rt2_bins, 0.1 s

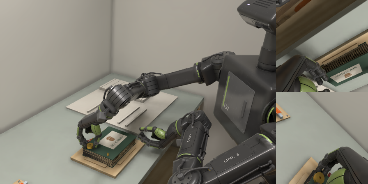R 553 -120 915, -3 3 -100, 89 -45 -4, 19, tips 14 28 125, 24 63 125, 6 63 125, -10 40 61, -21 39 54. L 359 -142 938, 83 -57 0, 6 10 99, 14, tips 15 -32 124, 24 -61 125, 6 -61 125, -10 -40 66, -22 -40 59. Base. Camera 567 738 1528, -18 -89 -42, -98 17 7

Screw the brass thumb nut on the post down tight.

0 128 128 128 130 127 160 189 128 128 128 128 128 128 128 128 128 128 128 128 128 128 128 128 128 128 128 128 128 217 128 128 128 128 128 128 128 128 128 128 128 128 128 128 128 128 128 128
